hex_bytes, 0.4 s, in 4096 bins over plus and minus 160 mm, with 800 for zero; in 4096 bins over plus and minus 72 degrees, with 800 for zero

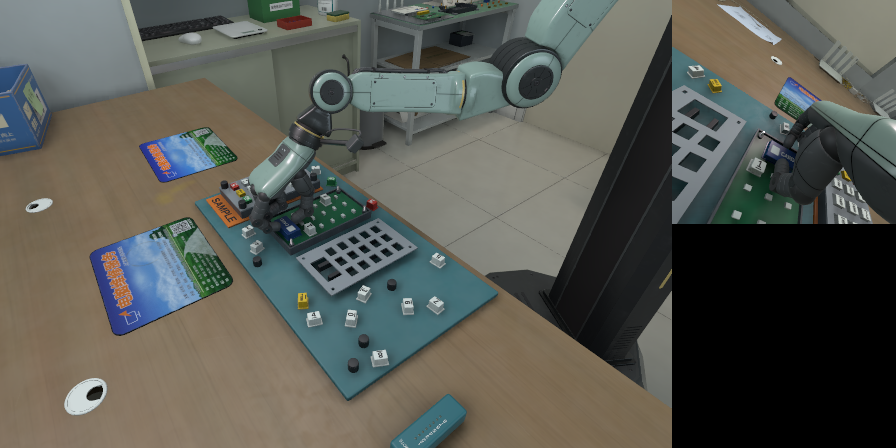R -109 492 616, 2 100 -2, -86 1 -51, 11, tips 23 34 129, 24 76 130, 8 54 77, -14 51 68. Base. Camera 522, -2 62 78, 100 2 0

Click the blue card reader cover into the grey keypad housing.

802807787800800800DF88007DF8037FF8388078008008177FA7FE813800800800
